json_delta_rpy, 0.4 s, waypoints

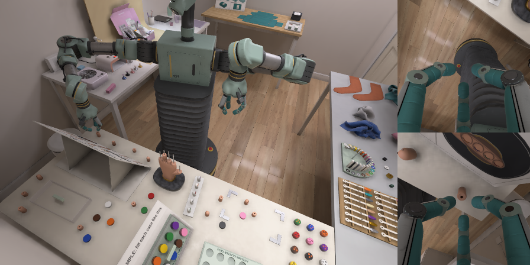R 375 -424 71, 0 0 -100, -21 -98 0, 28, tips 0 -22 147, 19 11 146, -19 11 147. L 375 249 324, -1 0 -100, 70 -71 -1, 28, tips 0 22 147, 19 -11 147, -19 -11 147. Base. Camera 1009 195 844, -68 -7 -73, -16 99 6

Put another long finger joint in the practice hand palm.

{"right": {"position": {"x": 0.6, "y": 4.5, "z": -37.6}, "rotation": {"roll": -0.3, "pitch": -0.3, "yaw": 0.0}, "thumb": {"thumb_x": 0.0, "thumb_y": -0.3, "thumb_z": 0.0}, "index": {"index_x": -0.5, "index_y": 0.4, "index_z": 0.0}, "middle": {"middle_x": -0.4, "middle_y": -0.4, "middle_z": 0.0}}, "left": {"position": {"x": 0.1, "y": 0.1, "z": -0.1}, "index": {"index_x": 0.1, "index_y": 0.0, "index_z": 0.1}, "middle": {"middle_x": -0.3, "middle_y": -0.2, "middle_z": 0.1}}, "base": {"forward": 0.1, "left": 0.0, "turn_left": 0.0}}
